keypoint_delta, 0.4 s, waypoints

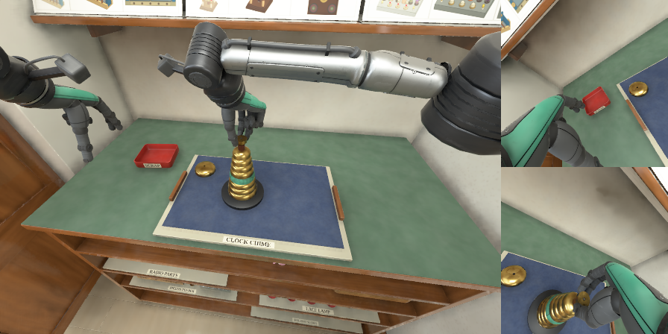R -23 268 396, 1 100 -1, 46 1 89, 18, tips 18 29 124, 23 61 124, 6 64 126, -9 40 60, -21 39 54. L -323 250 359, -1 100 0, 5 0 -100, 96, tips 15 12 123, 24 -105 124, 6 -106 125, -10 -40 66, -21 -39 60. Base. Camera 483, 1 68 74, 100 -1 0

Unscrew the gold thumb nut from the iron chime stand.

R502501500528499512472499487t497517494i499494498m500489496r500501497l500501498 L501500500499500500499500500t500500500i500500500m500500500r500500501l500500500 B500500500
